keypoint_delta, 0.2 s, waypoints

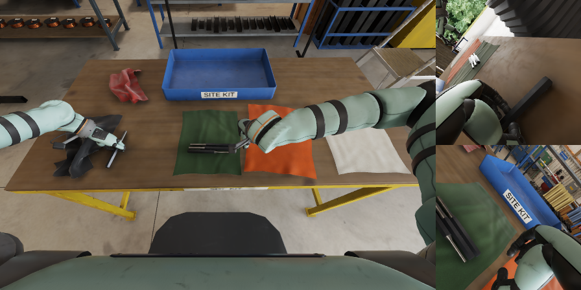R 80 464 300, 0 100 0, -16 0 99, 12, tips 14 22 91, 15 56 92, 6 37 63. L -381 559 311, 0 100 0, -99 0 11, 8, tips 14 -22 90, 15 -49 91, 5 -36 62. Base. Head 0 55. Camera 557, 0 86 52, 100 0 0

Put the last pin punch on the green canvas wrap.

R500500500500501495499501504t500500500i500500500m500500499 L499502500509499498493499500t501491498i501506497m500500495 B500500500
